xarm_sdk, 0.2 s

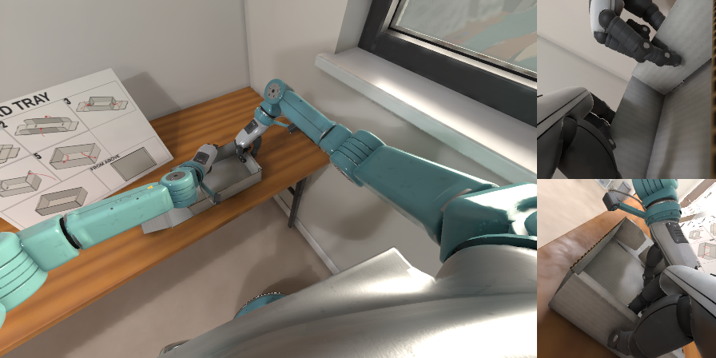R 572 -121 40, 1 8 -100, -12 99 8, 2, tips 16 36 125, 16 62 125, 7 45 60. L 610 1 33, 54 -1 -84, -68 59 -44, 53, tips 2 -1 123, 12 -96 125, 6 -43 74. Base. Camera 148 -26 528, 54 -21 -82, -37 -93 0
right.set_servo_cartesian([572.4, -120.9, 39.5, 175.5, 1.0, -173.3])
right.set_gripper_position(16)
right.move_thumb(15.6, 36.4, 124.6)
right.move_index(16.2, 61.7, 124.7)
right.move_middle(6.8, 44.6, 59.8)
left.set_servo_cartesian([609.8, 0.8, 32.7, -152.4, 18.4, -121.7])
left.set_gripper_position(472)
left.move_thumb(2.3, -1.5, 123.1)
left.move_index(12.2, -96.0, 124.5)
left.move_middle(6.1, -43.4, 73.5)
base.move(0.0, 0.0, 0.0)

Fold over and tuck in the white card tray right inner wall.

right.set_servo_cartesian([571.4, -120.9, 22.0, 178.2, -0.2, -173.3])
right.set_gripper_position(0)
right.move_thumb(15.8, 42.6, 123.1)
right.move_index(16.4, 60.3, 124.3)
right.move_middle(6.8, 44.1, 66.3)
left.set_servo_cartesian([609.9, 0.3, 16.7, -152.0, 17.6, -122.0])
left.set_gripper_position(458)
left.move_thumb(15.5, -0.9, 124.2)
left.move_index(14.7, -90.8, 125.9)
left.move_middle(6.1, -43.5, 72.7)
base.move(0.0, -0.1, 0.0)
